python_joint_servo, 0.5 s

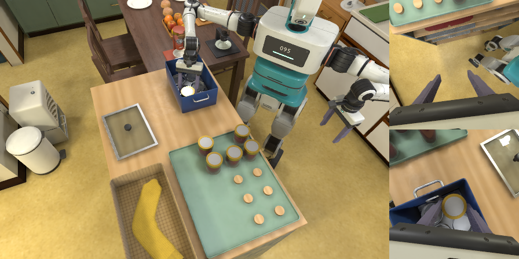R joints 90 88 -89 125 -95 74 16, 405 -358 94, 28 11 -96, 37 -93 0, 73. L joints 108 79 -88 128 -75 103 11, 322 330 179, 0 0 -100, -64 -77 0, 84. Torso joints 385. Base. Camera 1158 180 1068, -48 -32 -82, -55 83 0
right.servo_j([1.564, 1.531, -1.559, 2.175, -1.651, 1.287, 0.276])
right.gripper.move(0.073)
left.servo_j([1.890, 1.386, -1.542, 2.235, -1.304, 1.802, 0.192])
left.gripper.move(0.084)
torso.move(0.385)
base.move(0.000, 0.000, 0.000)

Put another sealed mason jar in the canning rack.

right.servo_j([1.583, 1.531, -1.533, 2.174, -1.623, 1.324, 0.271])
right.gripper.move(0.088)
